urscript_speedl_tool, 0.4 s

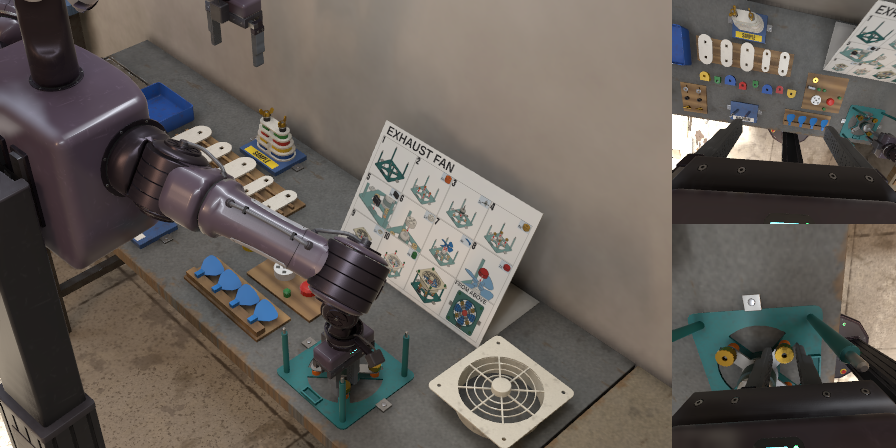R 3 1412 1188, 0 100 0, -73 0 -69, 31. L -202 985 1672, 0 100 0, 73 0 -68, 110. Base. Camera 1452, -1 65 76, 100 1 0

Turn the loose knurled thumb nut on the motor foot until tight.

speedl(in_tool([0.000, 0.001, 0.000, -0.01, -0.01, 1.44]), a=5) # right
rq_move(207) # right
speedl(in_tool([0.000, 0.000, 0.000, 0.00, 0.00, 0.00]), a=5) # left
rq_move(0) # left
set_base([0.000, 0.000, 0.000])
